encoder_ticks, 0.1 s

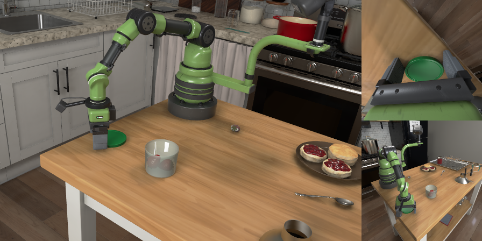R joints 10 71 71 -11 44 16, 388 -70 13, -1 0 -100, -61 -79 0, 89. Camera 1044 639 547, -75 -49 -44, -58 81 9
2165,2861,2853,1918,2552,2226,89

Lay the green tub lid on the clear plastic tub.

2156,2838,2862,1913,2569,2236,86
